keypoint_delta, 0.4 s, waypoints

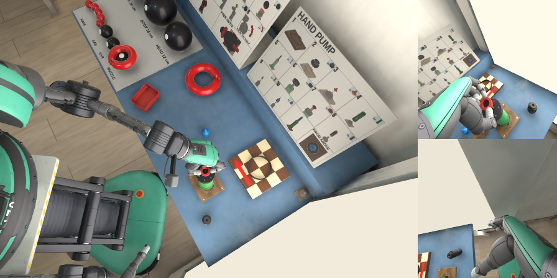R -164 818 -111, 57 65 50, 13 53 -84, 96, tips 15 -12 123, 21 106 124, 4 106 125, -13 107 122, -28 104 102. L -10 782 147, 1 97 -25, -99 -3 -14, 14, tips 17 -26 107, 17 -66 108, 6 -45 63, -10 -42 56, -22 -41 51. Camera 1759, 0 95 31, 100 0 0

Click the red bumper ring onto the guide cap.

R500500501501500500500499499t500500500 L500505500514500502486499498t500495498i501508497m500501500r500500500l501501501
